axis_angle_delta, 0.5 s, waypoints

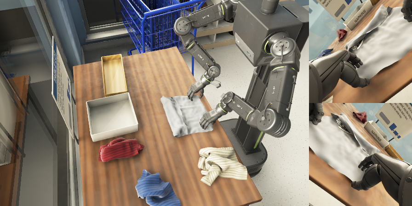R 334 -31 814, 1 0 -100, 100 5 1, 42, tips 12 12 105, 18 67 105, 3 66 105, -11 67 102, -23 68 92. L 339 166 814, 1 0 -100, -100 5 -1, 42, tips 13 -12 104, 18 -66 105, 3 -66 105, -10 -67 102, -23 -69 92. Base. Camera 789 919 1906, -14 -66 -74, -97 24 -3

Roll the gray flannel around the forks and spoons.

right position: 0.1 0.0 -0.3; rotation: 0.23 -0.55 0.80 0.5; gripper: 3.2; thumb: 0.0 0.6 0.0; index: 0.0 -0.5 0.0; middle: 0.0 -0.5 0.0; ring: 0.0 -0.5 0.0; little: 0.0 -0.3 0.0
left position: 0.2 0.0 -0.3; rotation: 0.09 0.23 -0.97 0.3; gripper: 3.3; thumb: 0.0 -0.5 0.0; index: 0.0 0.5 0.0; middle: 0.0 0.4 0.0; ring: 0.0 0.5 0.0; little: 0.0 0.4 0.0
base: 0.0 0.0 0.0
